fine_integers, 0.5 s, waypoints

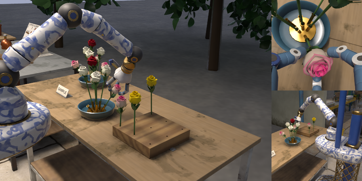R 587 4 109, 1 57 -82, 97 -22 -13, 43, tips 0 -30 147, 25 15 146, -25 15 146. Base. Camera -237 -1074 611, 62 70 -35, 75 -66 2
58702,425,10900,-20783,-15955,-5161,4297,0,-2958,14651,2538,1477,14572,-2526,1526,14600,0,0,0

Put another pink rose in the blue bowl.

58717,421,10915,-20786,-15948,-5184,5629,0,-3825,14649,3305,1918,14585,-3244,1933,14613,13,8,4
